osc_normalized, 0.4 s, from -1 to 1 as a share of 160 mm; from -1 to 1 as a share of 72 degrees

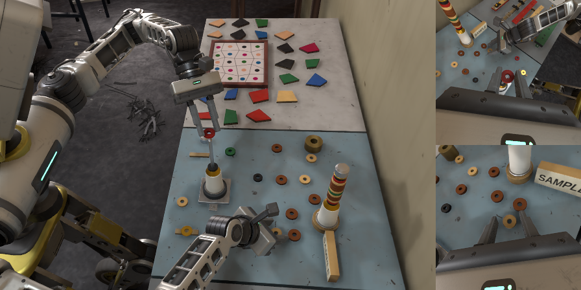R 581 44 22, 54 46 -71, 64 -76 0, 47. L 413 163 247, 32 -63 -71, -89 -46 0, 27. Base. Camera 535 -427 848, -12 66 -74, 99 11 -5

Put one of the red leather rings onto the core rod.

[0.006, 0.003, -0.027, 0.000, 0.000, 0.000, 0.15, 0.013, -0.017, -0.081, 0.054, 0.020, 0.000, 1.00, 0.000, 0.000, 0.000]
